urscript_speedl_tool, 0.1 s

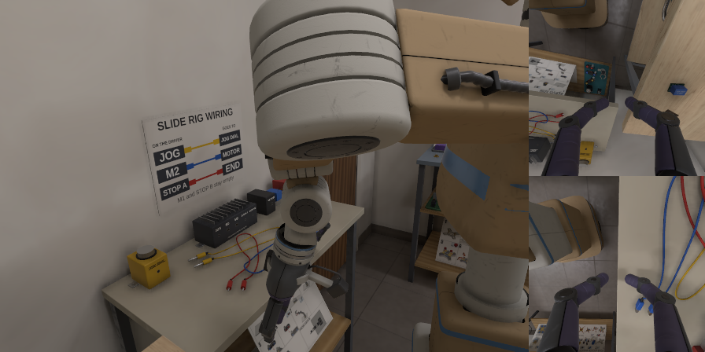R 109 468 828, 4 100 4, -77 0 63, 23, tips 0 -20 146, 0 20 147. L -8 398 417, -22 97 10, -40 0 -92, 23, tips 0 20 146, 0 -19 147. Base. Camera 550, -2 32 95, 100 6 0

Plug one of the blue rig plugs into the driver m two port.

speedl(in_tool([0.000, 0.000, 0.000, 0.00, 0.00, 0.00]), a=5) # right
rq_move(208) # right
set_thumb([0.000, 0.000, 0.000]) # right
set_index([0.000, 0.000, 0.000]) # right
speedl(in_tool([0.000, 0.000, 0.000, 0.00, 0.00, 0.00]), a=5) # left
rq_move(208) # left
set_thumb([0.000, 0.000, 0.000]) # left
set_index([0.000, 0.000, 0.000]) # left
set_base([0.154, -0.049, -0.32])
